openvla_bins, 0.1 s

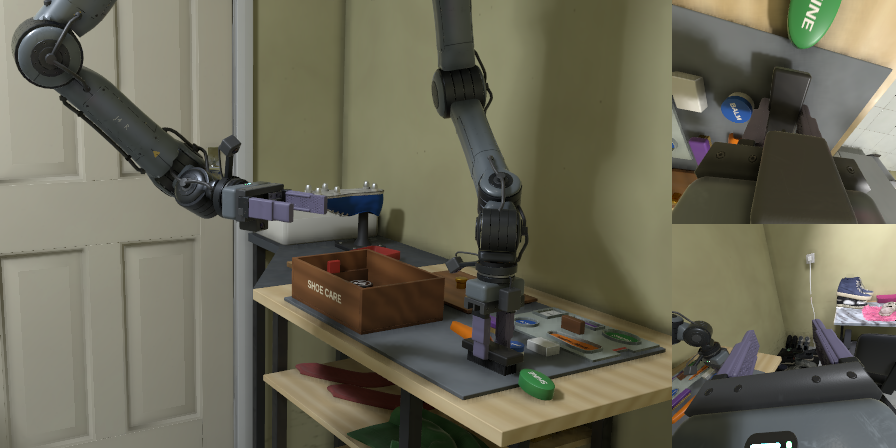R -50 -24 1272, 82 13 -55, -57 15 -81, 76. L 269 214 1451, -2 98 19, -83 9 -55, 41. Base. Camera 528, 2 -98 -20

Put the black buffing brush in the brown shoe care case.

128 128 128 128 128 128 206 128 125 127 128 128 128 75 128 128 128
